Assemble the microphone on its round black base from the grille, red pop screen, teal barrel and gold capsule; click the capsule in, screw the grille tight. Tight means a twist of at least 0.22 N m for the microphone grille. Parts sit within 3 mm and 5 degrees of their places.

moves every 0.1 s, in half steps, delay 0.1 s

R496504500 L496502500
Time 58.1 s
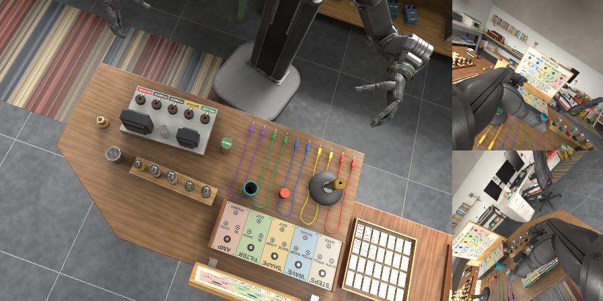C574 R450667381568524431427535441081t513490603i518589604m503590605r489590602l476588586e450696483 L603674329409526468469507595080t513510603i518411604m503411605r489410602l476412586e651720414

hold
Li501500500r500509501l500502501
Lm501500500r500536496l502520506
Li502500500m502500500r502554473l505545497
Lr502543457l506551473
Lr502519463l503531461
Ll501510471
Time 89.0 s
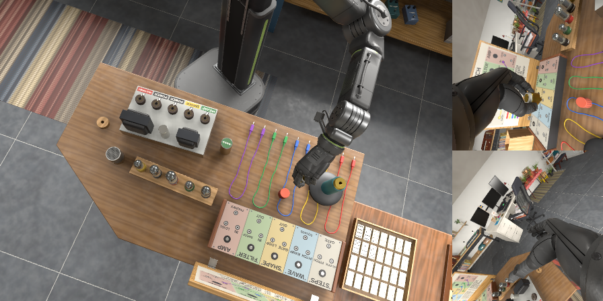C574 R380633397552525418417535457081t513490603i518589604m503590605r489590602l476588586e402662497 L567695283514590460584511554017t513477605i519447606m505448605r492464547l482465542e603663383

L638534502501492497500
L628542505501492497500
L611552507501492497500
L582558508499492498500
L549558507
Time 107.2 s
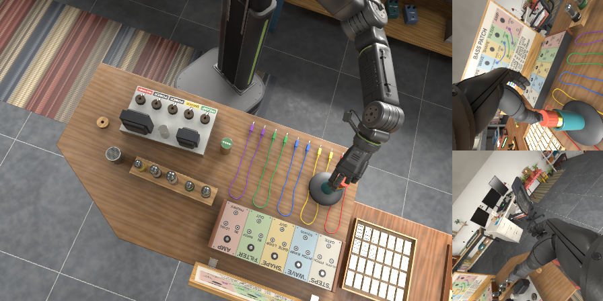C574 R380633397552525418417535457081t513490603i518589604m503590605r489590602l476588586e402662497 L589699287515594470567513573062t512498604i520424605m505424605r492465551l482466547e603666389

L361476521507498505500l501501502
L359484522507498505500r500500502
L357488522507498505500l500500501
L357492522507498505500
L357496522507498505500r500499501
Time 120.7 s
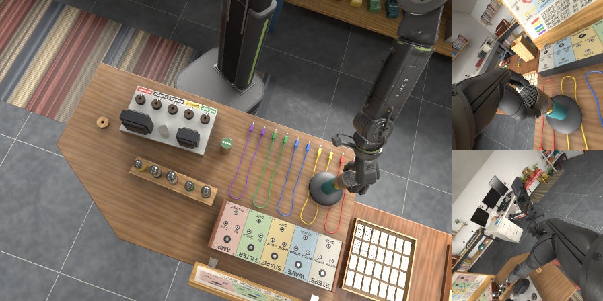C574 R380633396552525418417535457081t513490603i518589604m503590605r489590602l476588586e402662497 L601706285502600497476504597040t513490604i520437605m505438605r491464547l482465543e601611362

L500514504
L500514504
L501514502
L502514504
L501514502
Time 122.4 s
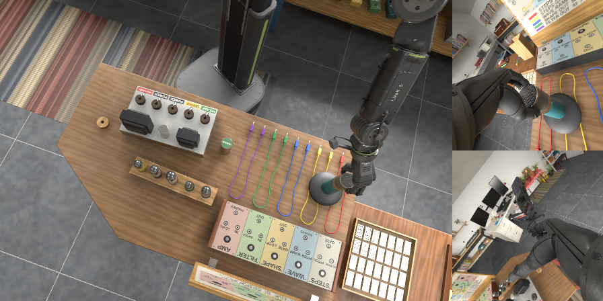C574 R380633396552525418417535457081t513490603i518589604m503590605r489590602l476588586e402662497 L601711285502600497476504597040t512489604i520436605m505437606r491464547l482465543e601615361

L499502503500568500500t500496500i500503500m500503500
L500502504500548500500t501500500i500499500m500499500
Lt500501500i500499500m500499500
Lt500502500i500498500m500498500
Lt500502500i500498500m500498500
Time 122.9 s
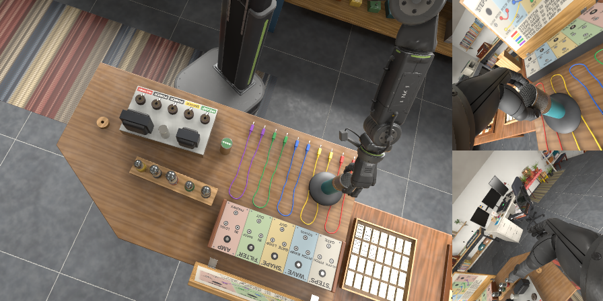C574 R380633396552525418417535457081t513490603i518589604m503590605r489590602l476588586e402662497 L601711285501600496510503599043t513490604i520434606m505435606r491464547l482465543e600614360

L499500503500494500500t500505500i500494500m500493500r500501501l500501501
L500498500507458501500t500510500i500490500m500488499r500500503l500500502
L501498497517414502500t500511500i500488499m501486499r500500504l500501503e451460452
L503500496524380507500r500501502l501502505
L501506502526364511500t500503500r501502504
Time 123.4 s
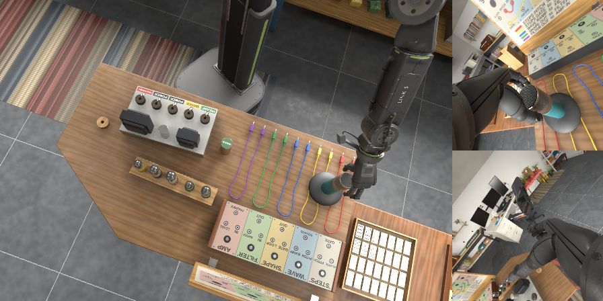C574 R380633397552525418417535457081t513490603i518589604m503590605r489590602l476588586e402662497 L602710285500600499492501600063t512499605i520423606m505423605r491464550l481465545e598612357

L501510506527358517500m500499500r500501504l500500502
L503508510524356523500l500500501
L504506511520354528500r500500502l500500501
L502504512515354531500t500498500i500504501m500502500l501501502
L501504513507354533500t500496500i500507501m500505500
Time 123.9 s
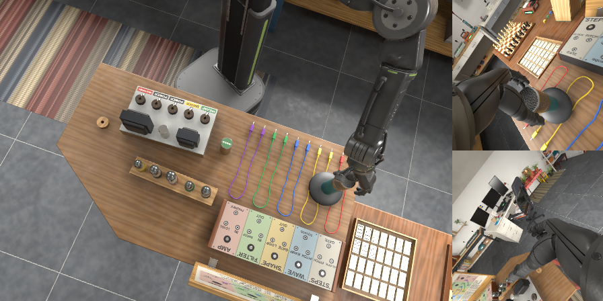C574 R380633396552525418417535457081t513490603i518589604m503590605r489590602l476588586e402662497 L602711285482598509415480548071t512503605i520419605m505419605r491466555l482467549e591614349

L500504512499356532500t500496500i500506500m500505500
L499504514492356532500t500496500i500504500m500505500
L499504514489360529500t500496500i500504500m500505500
L498504513491396521500t500496500i500505500m500505500
L499502507t500496500m500505500
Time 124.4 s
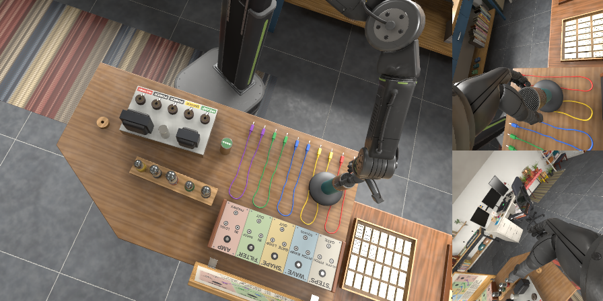C574 R380633396552525418417535457081t513490603i518589604m503590605r489590602l476588586e402662497 L601712286464591478421458456058t513497605i520427605m505426605r492466555l482468550e590620347

Lt500501500i500504500m500505500
L502500504500494500500i500505500m500505500
L502500504500498500500i499500500m500505500
Lt501498500i499501500m500501500
Lt501491500i499503499m500502499r500500499l500499499
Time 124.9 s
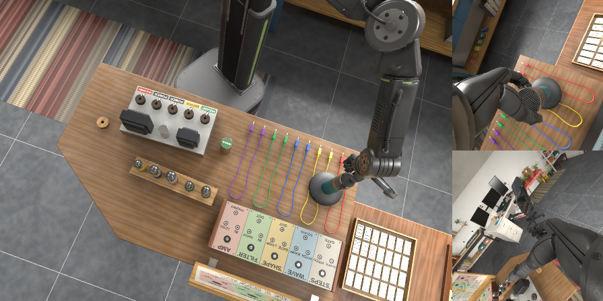C574 R380633396552525418417535457081t513490603i518589604m503590605r489590602l476588586e402662497 L601712286467588467437453438054t511498604i520431605m505432605r492466555l482468550e590620347

L502500499500522500500t502485500i500506500m500505499r500500497l500500498
L506500494498570501500t501485500i500507500m500506499
L509500491498616501500i500508500m500508499l501500498
L507500487499644503500r500500498l501499498
L504500486500654500500r500500498
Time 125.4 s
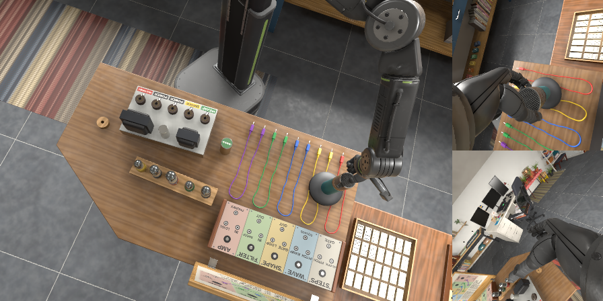C574 R380633397552524418417535457081t513490603i518589604m503590605r489590602l476588586e402662497 L602712286459588478422453459050t512495605i520432606m505431605r492466553l482467548e590620348

L501500486500658500500r500500498l500500498
L498500488498658501500r500500498l500500498
L493500488498658501500i499507499r500500498
L492500490498658501500
L489500492500658500500r500499498l500499498
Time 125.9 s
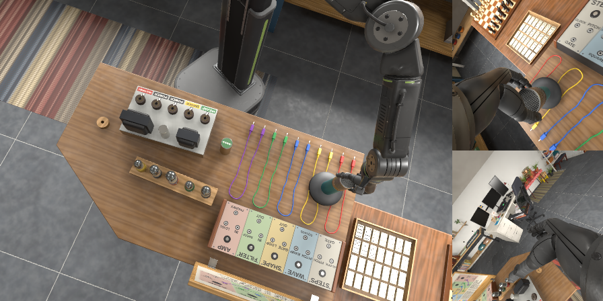C574 R380633397552525418417535457081t513490603i518589604m503590605r489590602l476588586e402662497 L602712285462588527428453551050t511495605i520433606m505432606r492466550l482467545e591622348

L486500496500658500500
L486500499500658500500
L485500501501658502500
L485500506501660502500i500506499m500506498r499499499l500499499
L487500509501660502500
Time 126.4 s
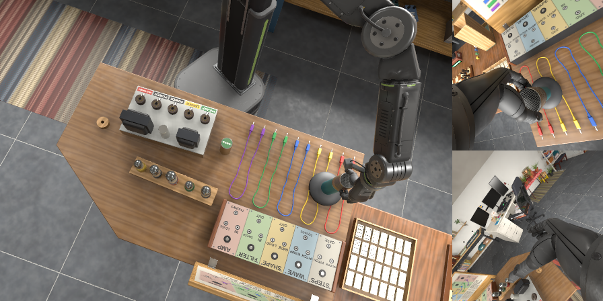C574 R380633397552525418417535457081t513490603i518589604m503590605r489590602l476588586e402662497 L601712284508589546513454588050t512496605i519433605m505433606r492465548l482466543e590626347

L488500511500660500500
L490500515502658499500
L493502516502658499500t498487499m501506499r500499500
L496502518502658499500
L501502518502658499500
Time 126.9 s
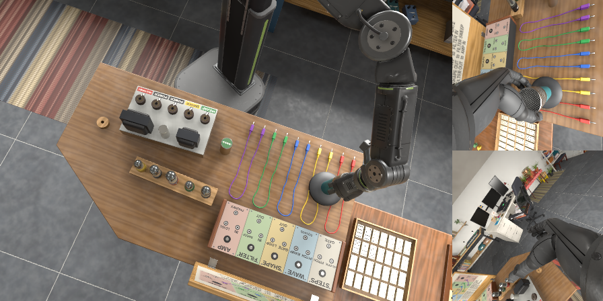C574 R380633396552525418417535457081t513490603i518589604m503590605r489590602l476588586e402662497 L600712285545588513584453527050t513495605i520432605m505433605r491464547l482465542e589627346

L503500519502658499500
L507502517502660499500
L509502513501638497500t500493500i499504500m500504500
L508502510501596497500t500499500i500501500m500501500
L506500506501550497500t500501500i500499500m500499500
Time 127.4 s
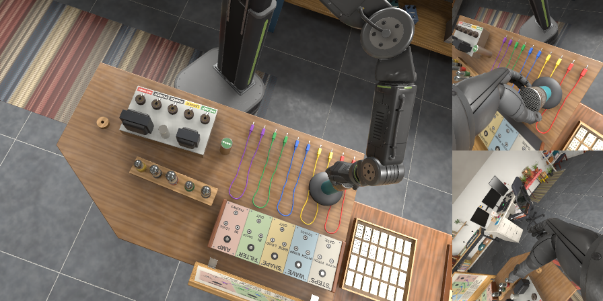C574 R380633397552525418417535457081t513490603i518589604m503590605r489590602l476588586e402662497 L600712286532589466562453437050t511495604i520432605m505432605r491464547l482465542e590626347

Lt500502500i500498500m500498500
L500500500499484498500t500502500i500498500m500497500
L496500497499432498500t500502500i500497500m500497500
L493500495500386500500t501507500i500490500m500490500r500500501l500501501
L492502493500356500500t501506500i500490500m500490500r500502505l500502504
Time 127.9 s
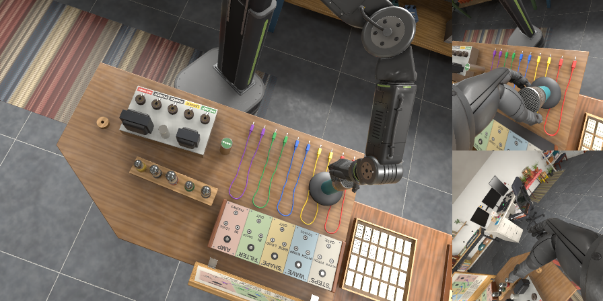C574 R380633397552525418417535457081t513490603i518589604m503590605r489590602l476588586e402662497 L600712286532588465560453436058t511499604i520428605m505429605r491464547l482465542e590626347

L494502489498344501500t501503500r500501503l500501503
L496502489498342501500t501499500r500501505l501501505
L500500488498340501500r500501504
L503498489498342501500r500501504l501501503
L506500490498340501500r500500502
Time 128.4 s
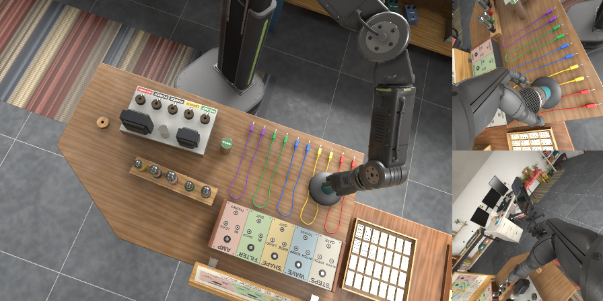C574 R380633396552525418417535457081t513490603i518589604m503590605r489590602l476588586e402662497 L600712285547588507587453514070t512503604i520419605m505419605r491466553l482467548e589628346

L509500491498340501500r500500501l500500501
L512500493498340501500l500500501
L514500497498342501500
L513500499498342501500
L515500503500342500500
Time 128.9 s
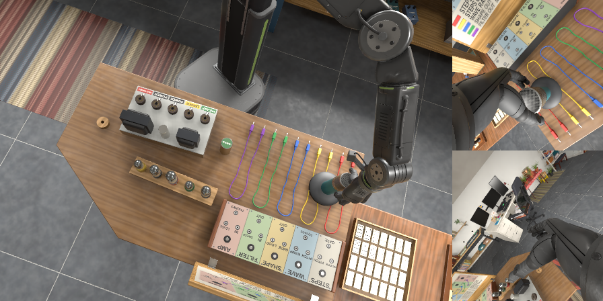C574 R380633396552525418417535457081t513490603i518589604m503590605r489590602l476588586e402662497 L601712284513588545525453585070t513502604i520419605m505419605r491466555l482467550e589626346

L515500506500340500500
L514500508500340500500
L510500510499340498500t500494500i500505500m500505500
L509500513499340498500e506484506
L506500515499340498500t500494500i500505500m500505500
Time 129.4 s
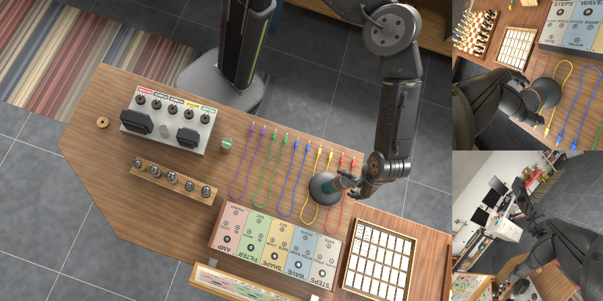C574 R380633396552525418417535457081t513490603i518589604m503590605r489590602l476588586e402662497 L602712285465588532435452560068t513501604i520420605m505420605r491466555l482467550e590622347

L504500516497340499500t500494500i500505500m500505500
L501500518500340500500t500499500i500505500m500505500
L498500517500340500500t500501500i500505500m500505500
L496502514500362500500i500505500m500505500
L499502510502410499500i500505500m500505500
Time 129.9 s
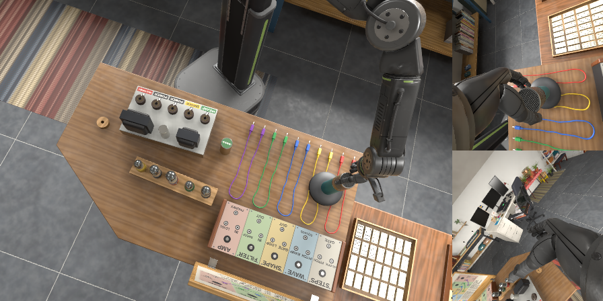C574 R380633397552525418417535457081t513490603i518589604m503590605r489590602l476588586e402662497 L602712286456588482418452468055t512497604i520429605m505429605r491466555l482467550e590620348

Li500505500m500505500
Lt501495501i499501500m500501500
L499500503500496500500t501489501i499502500m500502500r500500499l500500499
Lt501484500i499504500m500504499r500500497l501500498
Lt501486500
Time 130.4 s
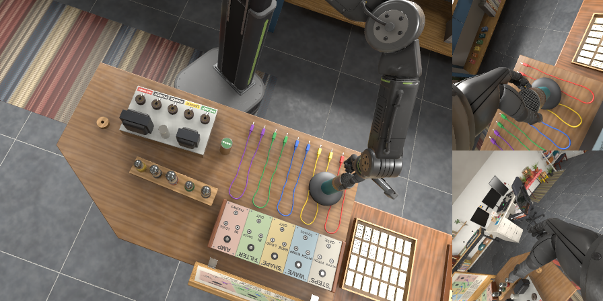C574 R380633396552525418417535457081t513490603i518589604m503590605r489590602l476588586e402662497 L602712286467588467437453438051t512496605i520433605m505432605r491466555l482467550e590620347

L502502504498506501500i500505499m500506498l501500498
L504502500499544503500t501488499i500506499r500500498l501500498
L507502496499592503500m500506499r500500498l500500498
L507502492498632501500r500500498l500500498
L505502488498650501500
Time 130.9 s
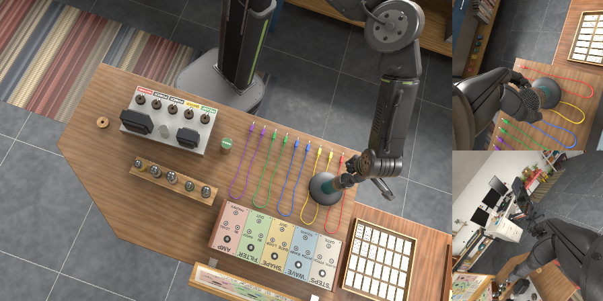C574 R380633397552525418417535457081t513490603i518589604m503590605r489590602l476588586e402662497 L602712286460588474426453452050t513495604i520433605m505432605r492466551l483467547e590620347

L502502487498656501500t499488500i499505500r500500498l500500498
L498502488500658500500
L496502489498660501500
L492502490498660501500i500504500r500499498l500499499
L490502494498658501500
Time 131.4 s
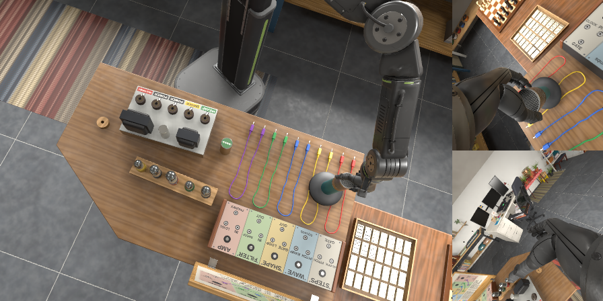C574 R380633397552525418417535457081t513490603i518589604m503590605r489590602l476588586e402662497 L602712285459588523423453542050t512496604i520433605m505432605r492466549l482467544e590622348

L488502495498658501500
L488502500498658501500
L487502501500660500500
L487502505500660500500
L488502507500658500500
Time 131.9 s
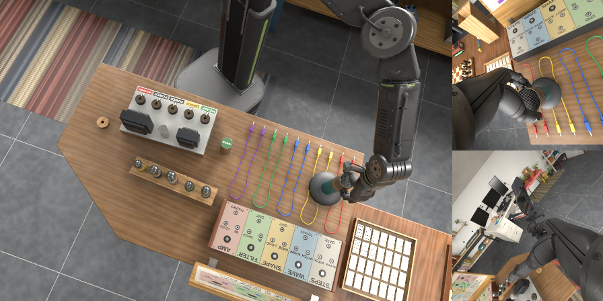C574 R380633397552525418417535457081t513490603i518589604m503590605r489590602l476588586e402662497 L601712284502588547504453588050t512495605i520433606m505432605r492466548l482466543e590625347

L490502510500658500500
L491502512500658500500
L494502515500660500500
L497502515502660499500
L500502516502660499500t498488499m500505499r500499499l500499499
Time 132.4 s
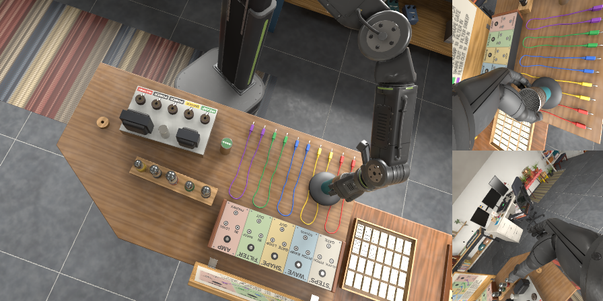C574 R380633397552525418417535457081t513490603i518589604m503590605r489590602l476588586e402662497 L600712285545589513584454527050t513495605i520433606m505432605r492466548l482466543e589627346

L504502516502658499500
L506502515502658499500
L508502514502654499500t498491500m500505500r500499500
L506502511501618497500t500497500i500502500m500502500
L504502507501574497500t500501500i500499500m500499500r500501500
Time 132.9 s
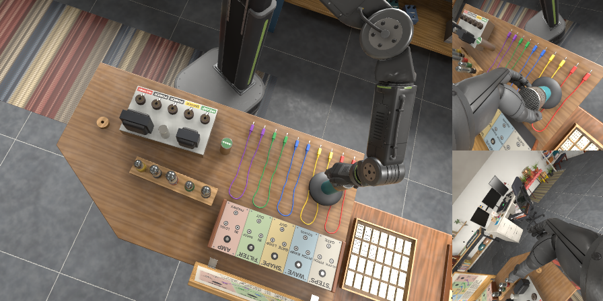C574 R380633397552525418417535457081t513490603i518589604m503590605r489590602l476588586e402662497 L600712286535588469568453444050t512494604i520432606m505432605r492464547l482465542e590626347

Lt500501500r500501500
L502502504500506500500t500501500i500498500m500498500
L498502501500458500500t500502500i500497500m500497500
L496502497500408500500t499505500i500494500m500493500r500500501l500501501
L492500493500368500500t499509500i500489500m500489500r500502502
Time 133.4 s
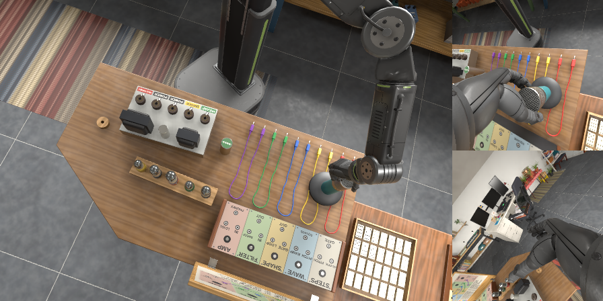C574 R380633396552525418417535457081t513490603i518589604m503590605r489590602l476588586e402662497 L600713286528588463555453431056t513498604i520429606m505429605r492465547l482465542e590626347

L492500490500348500500t500506500r500501505l500501504
L494500489500342500500t500501500r500501504
L499500489500340500500t500498500r499499505l500499504
L503500489500340500500t500498500l501500504
L506500490498342501500r500500503l501501503
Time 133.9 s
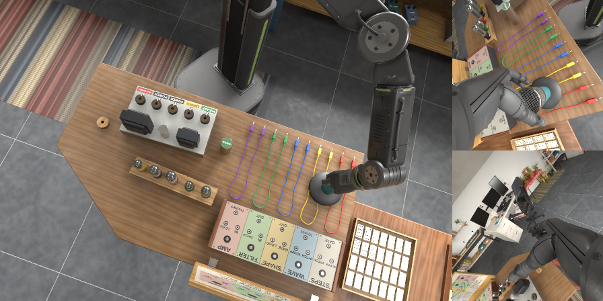C574 R380633396552525418417535457081t513490603i518589604m503590605r489590602l476588586e402662497 L600713285547588502588453504072t513503604i520419606m505419605r492466552l481466547e588628346

L509500491498342501500
L511500492498342501500
L513500495498340501500
L512500498498340501500
L514500501500340500500
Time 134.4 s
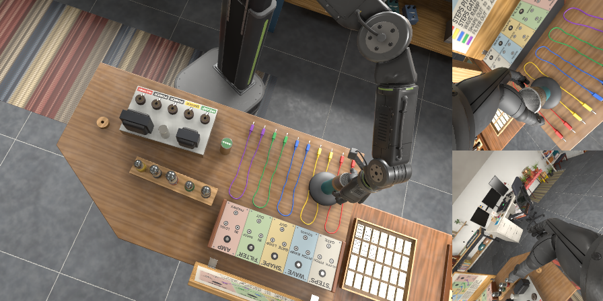C574 R380633396552525418417535457081t513490603i518589604m503590605r489590602l476588586e402662497 L601713284513588545525453584071t513503604i520419606m505419605r492466555l482467550e589626346

L514500504500340500500
L514500508500340500500e509482509
L512500509499342498500t500497500i499501500m500502500
L509502513497340499500t500495500i499504500m500505500
L508500514499340498500t500495500m500505500
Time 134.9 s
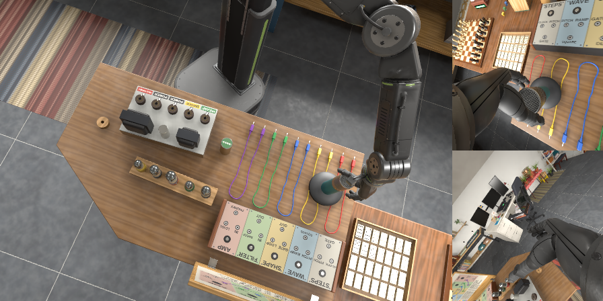C574 R380633396552525418417535457081t513490603i518589604m503590605r489590602l476588586e402662497 L602713285465588532435452560068t513501604i520420606m505420605r492466555l482467550e591622348

L504500516500340500500t500495500i500504500m500505500
L502500517500340500500t500498500i500504500m500505500
L500500516500340500500t500501500i500504500m500505500
L497502515500346500500t500501500i500504500m500505500
L498502513500386500500i500504500m500505500
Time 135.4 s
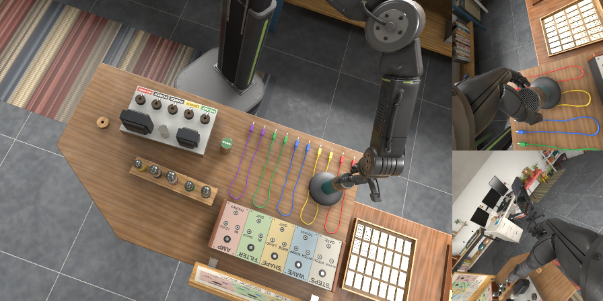C574 R380633397552525418417535457081t513490603i518589604m503590605r489590602l476588586e402662497 L602713286456588482418452467058t512498604i520426606m505428605r492466555l482467550e590620347

L498502508500434500500i500504500m500505500
Li500504500m500505500
L499500503t501499500i500504500m500505500
Li500504500m500499500
Li500505500m500499500
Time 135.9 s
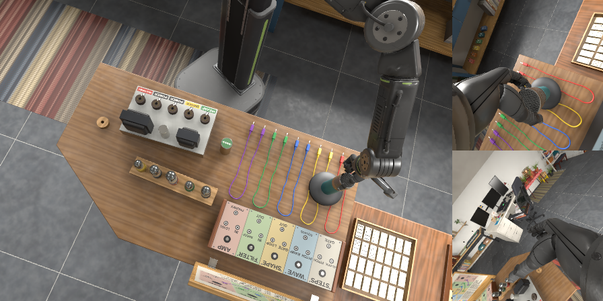C574 R380633397552525418417535457081t513490603i518589604m503590605r489590602l476588586e402662497 L602713286466588466437453438054t512499604i520432606m505433606r492466555l482467550e590620347

L502500499500522500500t501498501i500501500m500501500
L504498495502570499500t501493501i500502500m500504500
L504498491502614499500t501488500i500505499m500506499r500500498l500500498
L505498488501644502500t500486500i500507499m500507498
L502500487501654502500m500508498r500500497l501500498
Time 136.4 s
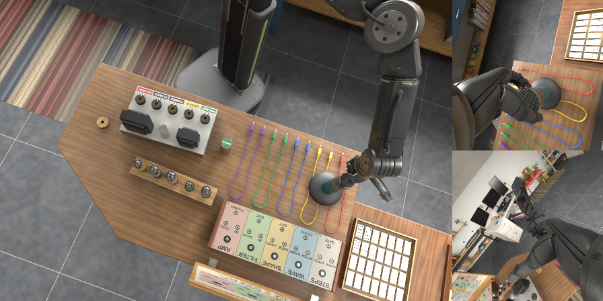C574 R380633397552525418417535457081t513490603i518589604m503590605r489590602l476588586e402662497 L602713286458588478422453459051t513496605i520433606m505432606r492466555l482467549e590621347

L500500488498658501500t500489500l501499498
L496500489498658501500r500500498
L494500489498658501500r500500498l500500498
L491500491498658501500
L490500494498658501500r500500498l500500498
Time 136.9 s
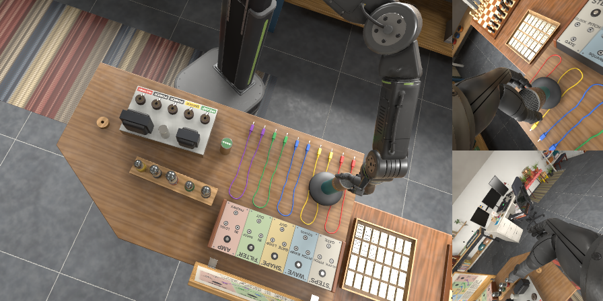C574 R380633397552525418417535457081t513490603i518589604m503590605r489590602l476588586e402662497 L602713285461588528428453550050t512496605i520433605m505432605r492466551l483467546e590623347

L489500497498658501500
L488500500501658502500t499488499r500499498
L486500503501660502500
L487500505501660502500
L489500508501660502500
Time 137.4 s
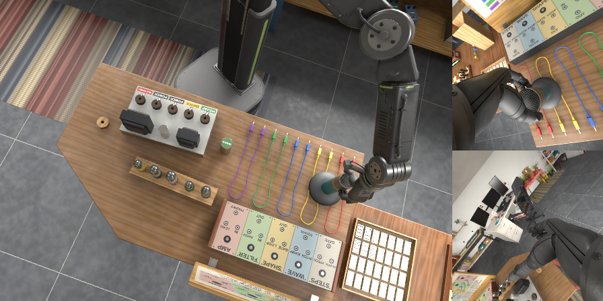C574 R380633397552525418417535457081t513490603i518589604m503590605r489590602l476588586e402662497 L601713284507588547513453587050t513496604i520434605m505433605r492466549l482467544e589626346

L491500512500658500500t498488500r499499499l500499499
L492500514500658500500
L495500516500658500500
L498500517503660501500
L502500517503660501500t496488500r500499499l500499499
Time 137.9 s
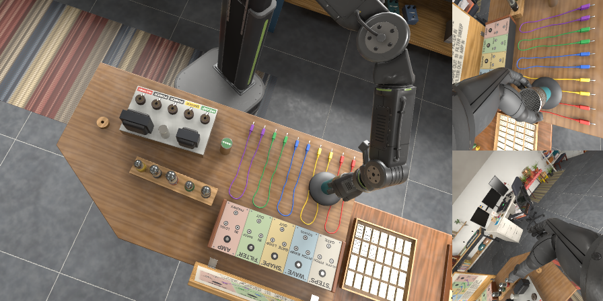C574 R380633397552525418417535457081t513490603i518589604m503590605r489590602l476588586e402662497 L600713285545588513584453527050t513496604i520434605m505433605r491465548l482466543e589628346

L506500515502660499500
L508500514502658499500
L508500511502638499500t498494500i499504500m500504499
L507502508502596499500t501500500i500501500m500501500l500501500
L503502505502552499500t501502500i500499500m500500499
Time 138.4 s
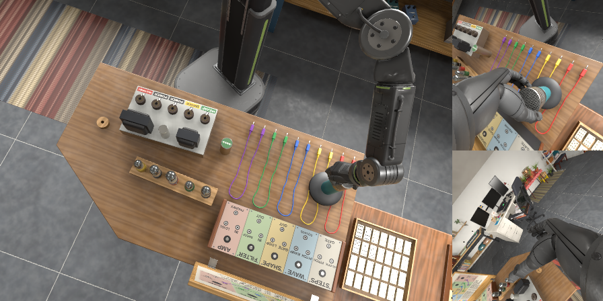C574 R380633397552525418417535457081t513490603i518589604m503590605r489590602l476588586e402662497 L600713286532589467563453437050t512495605i520433605m505432605r491464547l482465542e589627346

Lt500502500m500499500
L501500502499484498500t499503500i500499500m500498500
L497500499499432498500t500503500i500498500m500497500
L495500496499386498500t500507500i500488500m500490500r500501503l501501502
L493502492500356500500t500506500i499486499m500489500l501501504
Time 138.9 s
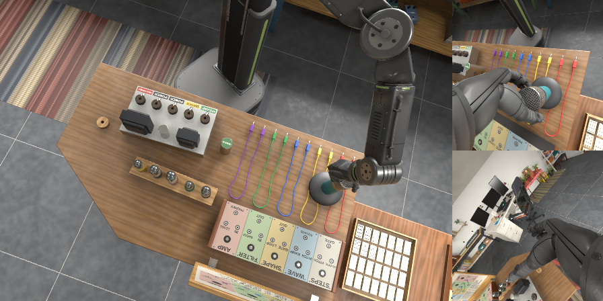C574 R380633396552525418417535457081t513490603i518589604m503590605r489590602l476588586e402662497 L600713286529588463555453431056t513499605i521430605m505430605r491464547l481466542e589626346

L494502489500344500500t499503500i499491500r500501506
L496500489500342500500t499499500i500498500r500501504
L500500488500340500500i500501500r500500503l500500503
L503500489500342500500r500500502
L507500492500340500500l500500502
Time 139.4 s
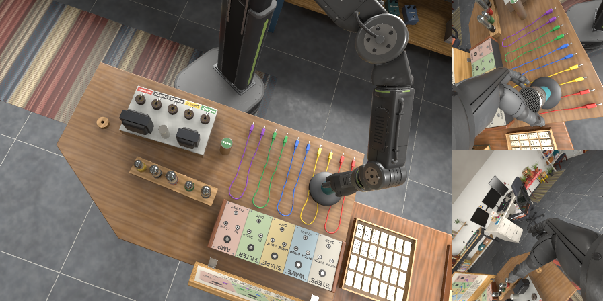C574 R380633396552525418417535457081t513490603i518589604m503590605r489590602l476588586e402662497 L600713285546588508587453513071t513503605i520419605m505419605r492466553l482467547e588628345

L510500492499342498500r500500501
L511500494497340499500r500500501l500500501
L512500498497342499500
L513500499497340499500r500501501
L515500503497340499500
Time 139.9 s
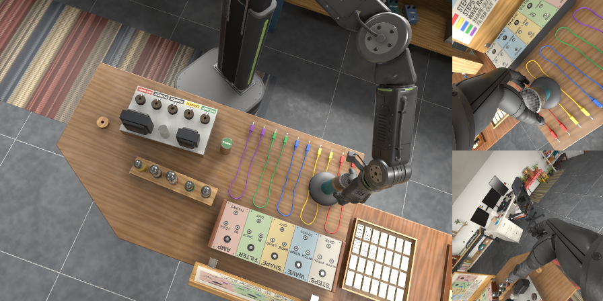C574 R380633396552525418417535457081t513490603i518589604m503590605r489590602l476588586e402662497 L601713284513588546525452584071t512503605i520419605m505419605r492466555l482467549e589627346

L515500506499340498500l501500501
L514500508500340500500e509484509
L510500510500342500500t500496500i500506500m500505500
L509500513499340498500
L506500515499340498500t500496500i500505500m500505500
